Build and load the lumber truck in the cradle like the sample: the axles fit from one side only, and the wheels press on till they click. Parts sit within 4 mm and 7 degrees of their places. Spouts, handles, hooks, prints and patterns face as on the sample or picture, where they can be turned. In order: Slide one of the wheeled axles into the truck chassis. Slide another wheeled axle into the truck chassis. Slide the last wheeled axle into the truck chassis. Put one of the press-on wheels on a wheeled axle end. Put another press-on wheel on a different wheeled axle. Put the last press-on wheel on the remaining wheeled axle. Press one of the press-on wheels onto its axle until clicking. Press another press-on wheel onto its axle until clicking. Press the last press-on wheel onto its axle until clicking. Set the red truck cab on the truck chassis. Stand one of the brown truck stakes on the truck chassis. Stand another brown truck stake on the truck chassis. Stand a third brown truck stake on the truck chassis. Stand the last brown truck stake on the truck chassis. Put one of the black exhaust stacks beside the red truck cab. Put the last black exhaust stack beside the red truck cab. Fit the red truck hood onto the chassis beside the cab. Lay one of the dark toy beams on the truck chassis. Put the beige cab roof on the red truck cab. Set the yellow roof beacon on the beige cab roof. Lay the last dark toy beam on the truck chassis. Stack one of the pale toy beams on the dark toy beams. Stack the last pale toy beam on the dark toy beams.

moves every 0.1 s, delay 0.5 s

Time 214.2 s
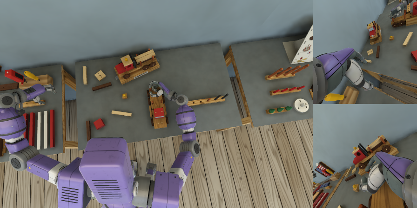C575 R491764344405526486486501599011t518529607i517565608m506544574r490540566e551758253 L351735324500600500440500420067t515494625i524412626m506412625r490460566e345720243

hold
hold
hold
R500493500
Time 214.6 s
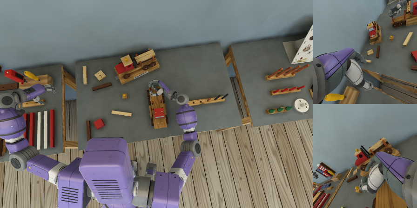C575 R491760344405526486486501599011t518529607i517565608m506544574r490540566e552757254 L351735324500600500440500420067t515494625i524412626m506412625r490460566e345720243

R500485500
R500484500
R499490500
R500496500
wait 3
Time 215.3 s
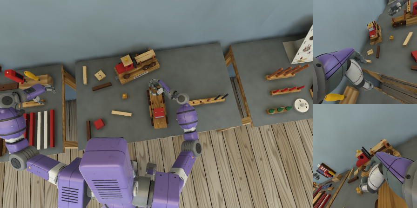C575 R491755344405526486486501599011t518529607i517565608m506544574r490540566e553755254 L351735324500600500440500420067t515494625i524412626m506412625r490460566e345720243

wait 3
Rt500500501i500501502m500500501
Rt500494509i499509511m499501512
Rt501479517i501524517m498511533
Rt500467515i504534513m498538546
Rt498468506i506528504m501560536
Rt497481500i506514499
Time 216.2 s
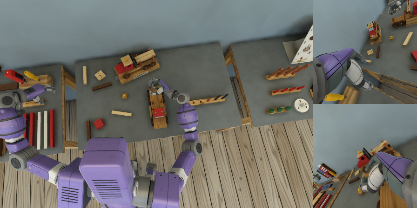C575 R491754344405526486486501599011t518529607i517565609m506544574r490540566e554755254 L351735324500600500440500420067t515494625i524412626m506412625r490460566e345720243

Rt498491498i503505498m502527502
hold
hold
hold
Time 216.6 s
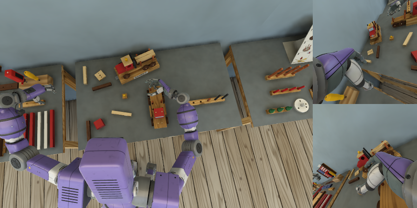C575 R491754344405526486486501599078t518497625i520601626m504579623r490540566e554755254 L351735324500600500440500420067t515494625i524412626m506412625r490460566e345720243

hold
hold
R500499501502500493500t499509502i501500500m500497500
R500498501503500485500t499514502i501494500m500492500
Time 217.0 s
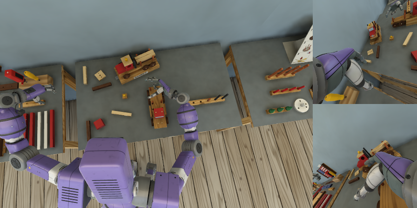C575 R491754344405526486486501599096t516488623i523602626m506606625r490540566e554755254 L351735324500600500440500420067t515494625i524412626m506412625r490460566e345720243

R499497501504500478500t500517501i500491500m500488500
R499498501505500475500t500512500i500492499m500488500
R499497502505500474500t500510500i500492499m500488500
R499498502505500473500t500512500i500490500m500488500
R498499502505500474500t500515500i500488500m500488500e505475512
R498498502505500474500i500488500m500488500
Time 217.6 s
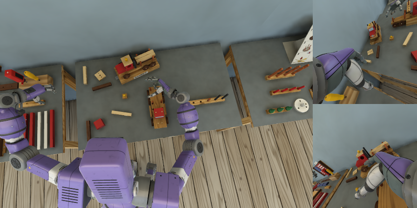C575 R491755344409540487486500599085t515499625i524597626m506600625r490540566e557750256 L351735324500600500440500420067t515494625i524412626m506412625r490460566e345720243

R498498502505500473500t500509500i500488500m500488500
R497499502506500473500t500508500i500488500m500488500
R497500501506500473500t500500499i500499500m500499500
R497500501505500474500t501506499i500497499m500497499r500500499
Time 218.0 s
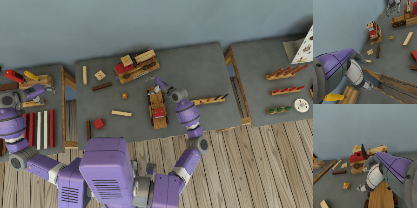C575 R491755345430571491486498599056t515514625i524585626m506584625r490540566e560740260 L351735324500600500440500420067t515494625i524412626m506412625r490460566e345720243

R498500502505500475500t500503500i500495500m500495500r500500499
R497501502504500477500t500502500i500496500m500497500
R498501501503500482500t500506499i499495499m500496499r500500498
R498500500503500487500t500499500i500499500m500499500r500500501
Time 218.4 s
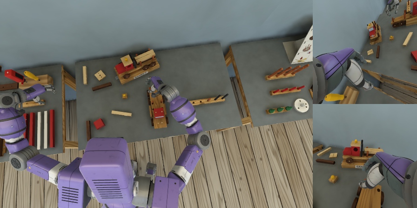C575 R491756346462593498484496599029t515526625i524569626m506570626r490540566e558732266 L351735324500600500440500420067t515494625i524412626m506412625r490460566e345720243

R500500500502500493500t500504499i500497499m500497499r500500501
Rt500498501i501500501m500500501
Rt500502500i500499500m500499500
Rt500497501i500501501m500501501
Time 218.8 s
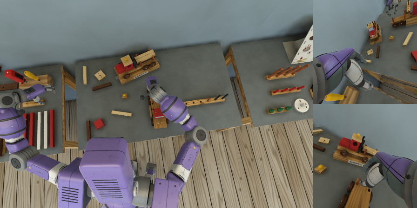C575 R492756347496600505483494598023t515529624i524566625m506567625r490540565e552726271 L351735324500600500440500420067t515494625i524412626m506412625r490460566e345720243

Ri500501500
hold
Rt500499500
hold
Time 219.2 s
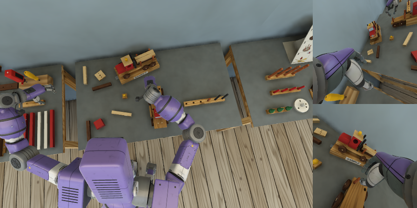C575 R492756347504600507482493598022t515529624i524565625m506565626r490540566e551725272 L351735324500600500440500420067t515494625i524412626m506412625r490460566e345720243

hold
R500508500499500500500
R501517501
R501521501499499500500e501506498
R501519502
R501517501
R501514501
R501507500
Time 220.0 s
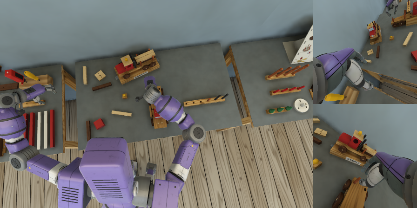C575 R492758347504600506482494598022t515528624i524565625m506565626r490540566e551727272 L351735324500600500440500420067t515494625i524412626m506412625r490460566e345720243

R500502500
hold
hold
Rt500505500i500495500m500494500
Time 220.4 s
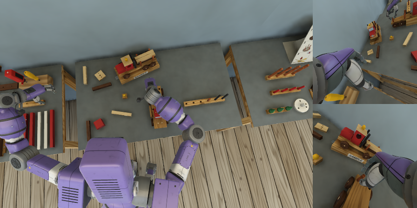C575 R492767348504600506481495598022t515528624i524565625m506565626r490540566e551730271 L351735324500600500440500420067t515494625i524412626m506412625r490460566e345720243

hold
Rt500505500i500495500m500494500
Rt500504500i500495500m500494500
Rt500504500i500495500m500494500
Rt500504500i500494500m500499499
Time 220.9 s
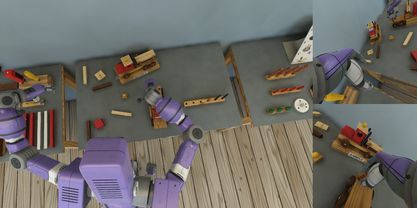C575 R492767348504600506481495598022t515528624i524565625m506565626r490540566e551730271 L351735324500600500440500420067t515494625i524412626m506412625r490460566e345720243

Rt500501500i500494500
Ri500497500m500497499
Rt500507498i499498499m500494499r500500499
Rt501511496i498497497m500492497r500500497
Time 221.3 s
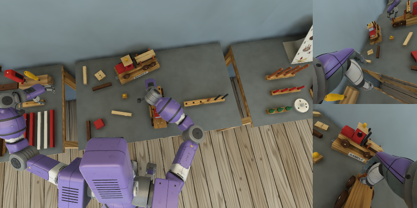C575 R492767348504600506481495598008t515535624i524558626m506557626r490540566e551730271 L351735324500600500440500420067t515494625i524412626m506412625r490460566e345720243

R501501500500500501500t501511496i499497498
R502502500500500504500r500500497
R503503500500501505500r500500497
hold
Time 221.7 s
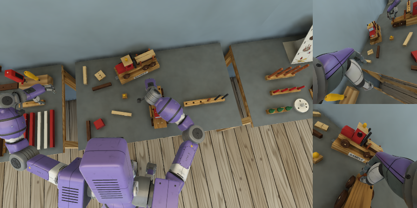C575 R492767348504600506481495598004t515536625i524554626m506556626r490540566e551730271 L351735324500600500440500420067t515494625i524412626m506412625r490460566e345720243

Rt500511496i499496498m499493497r500500497
R500502500t500512496i498495498m499492497
Rt500513495r500501497
Rt501513496
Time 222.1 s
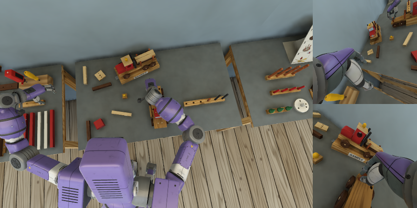C575 R493767348501600506482494598003t516537624i524554625m507556626r490540562e552731270 L351735324500600500440500420067t515494625i524412626m506412625r490460566e345720243

Rm500492496r500501498
Rr500501499
hold
Rt500507498i500497499m500496498
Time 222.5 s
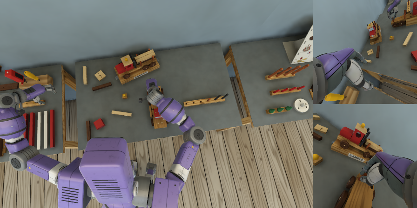C575 R493767348499600506483494598002t515537624i523554625m506556626r490541558e552731269 L351735324500600500440500420067t515494625i524412626m506412625r490460566e345720243

R500501500t499500500i500499500m499500500r500499500
Rt500499500i500501500m500501500
R500500500t500498500i499502500m500501500
R500495500t500498500i500503500m500502500
R500485500t500498500i500503500m500503500
R502475499t500493500i500509500m500508500r500500504
R506467499t500495500i500507500m500507499r500499505
R519474497500501500500i500505500m500504499r500499506
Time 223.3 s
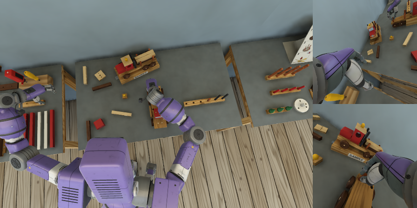C575 R493767348500600506483494598007t516535624i523556625m506558626r490541556e552731270 L351735324500600500440500420067t515494625i524412626m506412625r490460566e345720243

R537490494500503500500t500499500r500500505e524493485
R551503492500505500500r500500504e532498476
R556507491500505500500e532502473
R555508490499505500500e530502472
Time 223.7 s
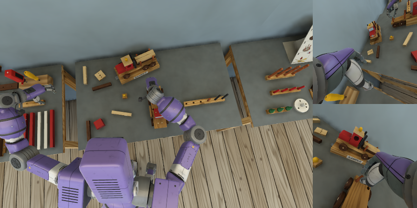C575 R494758348499600506483494598019t515530624i524563625m506564626r490541560e553727270 L351735324500600500440500420067t515494625i524412626m506412625r490460566e345720243

R554508491499504500500r500500501e528500471
R554507491500504500500e525498472
R555507491500505500500
R556507491500505500500
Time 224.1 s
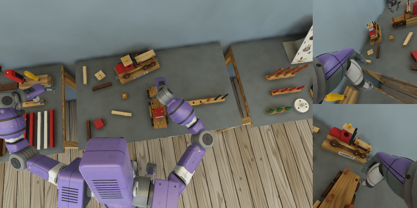C575 R513757345500600507488494599021t515529624i524564625m506565625r490540565e565726262 L351735324500600500440500420067t515494625i524412626m506412625r490460566e345720243

R554507491500505500500
R554508491500505500500
R554507491500505500500
R556507491500505500500
